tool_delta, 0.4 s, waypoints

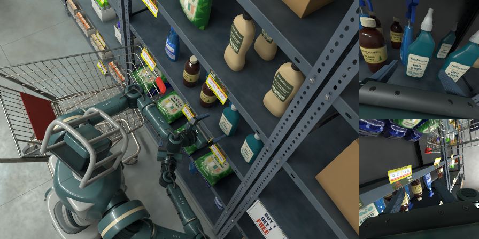R 75 1582 764, 10 9 99, -100 -1 10, 77. L 244 1439 748, 82 26 52, 53 1 -85, 106. Base. Camera 2522, 6 88 47, 100 -7 0

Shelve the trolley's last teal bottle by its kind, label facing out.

R500500500 L509500451501499501500 B500500500
